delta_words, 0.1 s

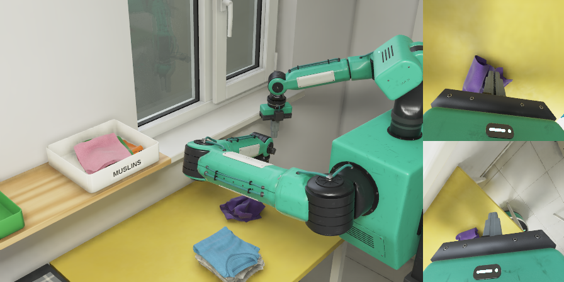R 235 951 1739, -1 100 0, 98 1 21, 0. L 157 1078 1518, -1 100 -1, 70 0 -72, 2. Base. Camera 1907, 0 49 87, 100 0 0

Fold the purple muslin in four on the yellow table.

R right 0 open 1 L up 16 away 1 ccw 1 close 2 B500500500
